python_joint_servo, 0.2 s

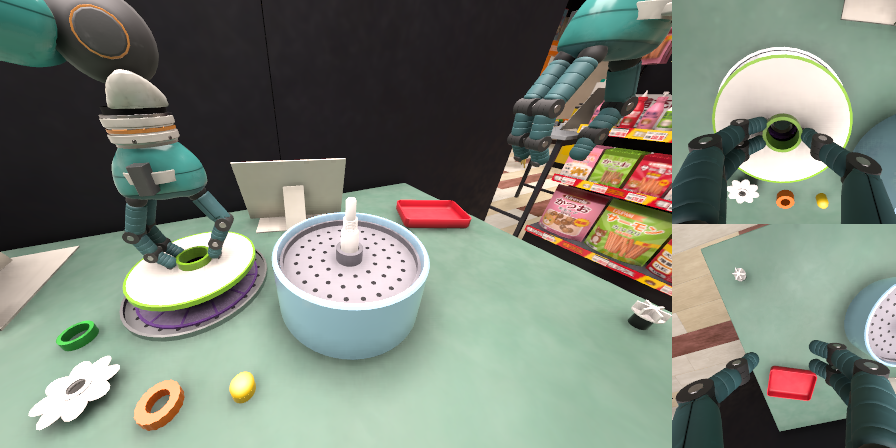R joints 72 87 -49 114 96 -92 -44, 420 -330 195, 0 0 -100, 0 100 0, 55, tips 0 -36 146, 12 35 147, -12 35 147. L joints 90 51 -82 97 -94 76 -25, 484 135 58, 0 -1 -100, 0 -100 1, 36, tips 0 27 146, 12 -26 146, -12 -27 146. Torso joints 460. Base. Head -11 30. Camera 196 -17 251, 85 -16 -50, -19 -98 0
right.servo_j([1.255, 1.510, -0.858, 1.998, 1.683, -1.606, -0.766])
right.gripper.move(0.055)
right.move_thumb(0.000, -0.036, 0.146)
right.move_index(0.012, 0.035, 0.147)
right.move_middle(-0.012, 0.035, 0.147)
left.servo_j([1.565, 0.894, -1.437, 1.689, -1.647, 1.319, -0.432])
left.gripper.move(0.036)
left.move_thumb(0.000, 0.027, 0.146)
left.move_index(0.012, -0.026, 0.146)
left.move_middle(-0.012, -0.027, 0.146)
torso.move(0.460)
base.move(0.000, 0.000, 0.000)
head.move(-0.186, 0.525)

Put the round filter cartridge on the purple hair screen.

right.move_thumb(0.000, -0.037, 0.146)
right.move_index(0.012, 0.036, 0.147)
left.servo_j([1.536, 0.879, -1.450, 1.673, -1.679, 1.292, -0.433])
left.gripper.move(0.021)
left.move_thumb(0.000, 0.016, 0.143)
left.move_index(0.012, -0.018, 0.144)
left.move_middle(-0.012, -0.019, 0.144)
head.move(-0.184, 0.524)
